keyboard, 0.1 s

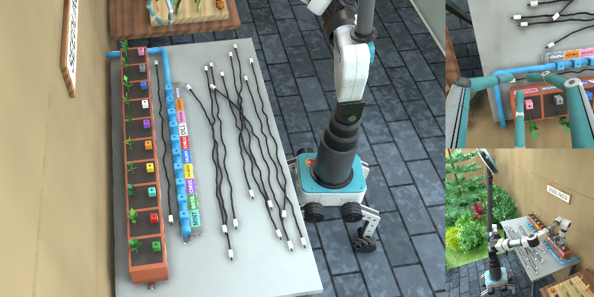R -217 1260 1637, 9 99 -8, -47 -3 -88, 27, tips 0 -20 199, 17 10 199, -17 10 199. Base. Camera 2294, 0 78 62, 100 0 0

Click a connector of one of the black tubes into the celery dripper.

> a7 f10 w4
